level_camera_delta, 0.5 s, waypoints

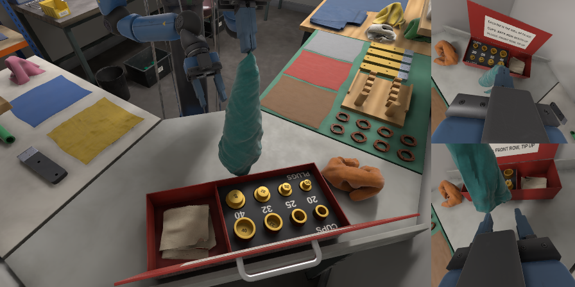R -14 415 503, 30 57 -76, -93 0 -37, 50. L 58 220 427, 9 69 -72, -96 -12 -25, 0. Base. Camera 625, -1 77 64, 100 2 0

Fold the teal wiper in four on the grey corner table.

R500500500 L500500500500500500501 B500500500
